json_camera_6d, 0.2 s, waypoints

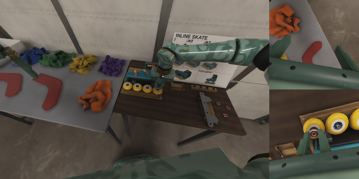R 140 -19 555, 1 60 80, -98 -15 12, 21. L -366 -20 276, 0 61 79, -81 47 -36, 110. Base. Camera 1316, 0 -61 -80
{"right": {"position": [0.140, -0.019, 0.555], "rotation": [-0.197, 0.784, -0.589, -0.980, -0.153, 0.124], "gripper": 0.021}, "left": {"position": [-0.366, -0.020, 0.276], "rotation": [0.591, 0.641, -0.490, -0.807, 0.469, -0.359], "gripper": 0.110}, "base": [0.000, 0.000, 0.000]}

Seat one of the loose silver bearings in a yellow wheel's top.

{"right": {"position": [0.140, -0.018, 0.556], "rotation": [-0.188, 0.785, -0.590, -0.982, -0.146, 0.119], "gripper": 0.000}, "left": {"position": [-0.366, -0.020, 0.277], "rotation": [0.591, 0.641, -0.491, -0.807, 0.469, -0.359], "gripper": 0.110}, "base": [0.000, 0.000, 0.000]}
